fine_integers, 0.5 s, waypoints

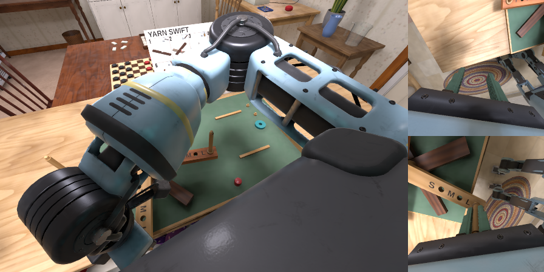R 287 52 919, 1 0 -100, -93 -37 0, 11. L 415 354 1065, 0 0 -100, -63 -77 0, 50. Base. Head -30 51. Camera 176 -38 1313, 54 -32 -78, -51 -86 0
28749,5180,91897,-26000,17612,-111,1125,41528,35396,106510,29582,-10557,19,5043,0,0,0,-5296,8960

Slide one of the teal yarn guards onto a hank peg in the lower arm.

28752,5171,91895,-26002,17614,-114,3025,41516,35411,106520,29582,-10556,18,5044,1,13,1,-5291,8957
